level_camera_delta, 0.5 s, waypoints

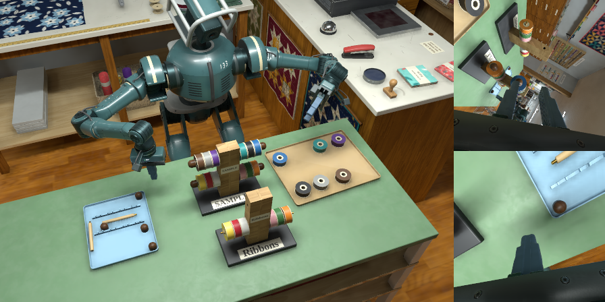R -265 1126 941, 7 100 -3, -100 7 -1, 0. L 279 959 1072, -56 27 -79, 6 -93 -36, 32. Base. Camera 1219, 0 73 69, 100 1 0

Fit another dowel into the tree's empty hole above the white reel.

R500500500500500500501 L500500500500500500500 B496449512
